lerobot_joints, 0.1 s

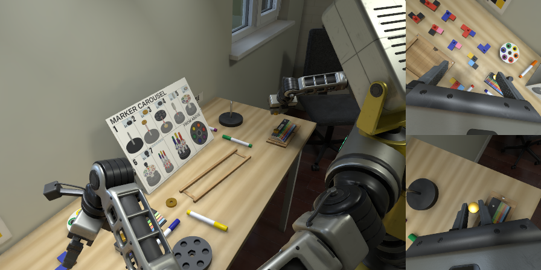R joints 76 77 -88 105 -131 73 84, 471 -477 90, 38 -41 -83, -74 -68 0, 24. L joints 52 70 -30 99 -122 94 45, 491 478 222, 43 25 -87, 50 -87 0, 110. Torso joints 365. Base. Camera 46 621 732, 51 -66 -56, -80 -60 -3
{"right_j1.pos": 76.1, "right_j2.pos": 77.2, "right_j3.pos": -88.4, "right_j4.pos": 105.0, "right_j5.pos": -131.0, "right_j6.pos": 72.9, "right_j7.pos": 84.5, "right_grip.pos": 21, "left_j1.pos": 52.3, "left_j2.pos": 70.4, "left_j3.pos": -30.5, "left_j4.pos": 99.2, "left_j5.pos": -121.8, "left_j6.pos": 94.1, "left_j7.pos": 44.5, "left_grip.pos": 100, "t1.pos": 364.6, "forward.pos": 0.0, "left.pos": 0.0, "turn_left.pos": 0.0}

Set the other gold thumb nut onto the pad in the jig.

{"right_j1.pos": 74.5, "right_j2.pos": 81.9, "right_j3.pos": -88.1, "right_j4.pos": 111.8, "right_j5.pos": -132.0, "right_j6.pos": 77.2, "right_j7.pos": 92.4, "right_grip.pos": 14, "left_j1.pos": 52.3, "left_j2.pos": 70.4, "left_j3.pos": -30.5, "left_j4.pos": 99.1, "left_j5.pos": -121.8, "left_j6.pos": 94.1, "left_j7.pos": 44.5, "left_grip.pos": 100, "t1.pos": 364.6, "forward.pos": 0.0, "left.pos": 0.0, "turn_left.pos": 0.0}
